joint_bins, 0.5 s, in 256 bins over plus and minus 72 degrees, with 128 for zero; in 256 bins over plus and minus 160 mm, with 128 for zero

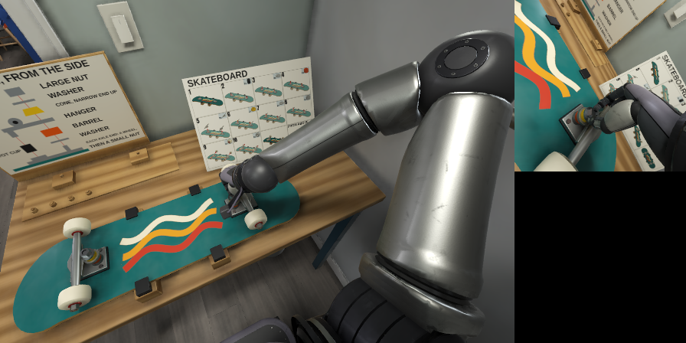R joints 141 38 22 133 47 33 -83, 442 -113 125, 0 0 -100, 97 24 0, 5, tips 13 27 104, 14 51 105, 6 37 52, -8 36 47. Torso joints 790. Base. Head -25 52. Camera 119 -34 636, 56 -26 -79, -42 -91 0

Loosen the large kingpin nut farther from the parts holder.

128 128 128 128 128 128 128 43 127 109 133 126 147 133 128 128 130 128 128 130 128 128 128 128 128 128
